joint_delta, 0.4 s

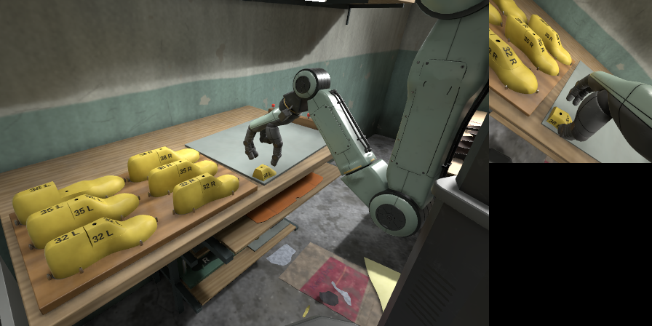R joints -22 -9 143 6 -100 -7, 397 169 76, -2 -2 -100, 85 53 -3, 58, tips 19 18 148, 31 95 150, 8 95 150, -13 48 79. Torso joints 662. Base. Camera -256 448 444, 83 -28 -48, -31 -95 2

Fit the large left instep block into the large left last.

R501471473500556494501t500500500i500500500r500500499 B500500500
